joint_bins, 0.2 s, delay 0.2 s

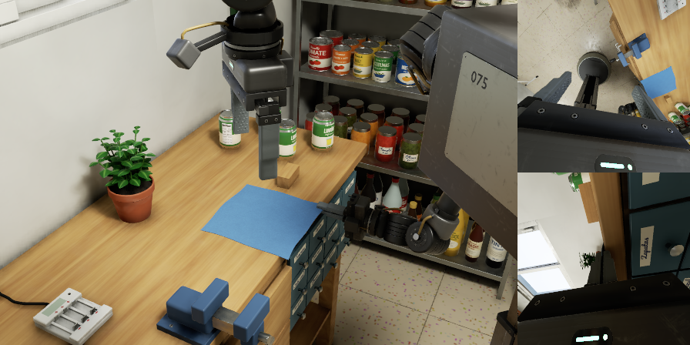R joints -41 15 -5 71 67 25 147, 123 -574 884, 72 -69 0, -2 -2 -100, 2. L joints 151 -13 -131 90 -26 59 -154, 453 -56 1392, 0 0 -100, 0 -100 0, 110. Torso joints 931. Camera 619 530 1723, -24 -82 -52, -96 29 -1

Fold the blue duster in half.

120 136 122 160 131 114 37 1 128 128 128 128 128 128 128 255 128
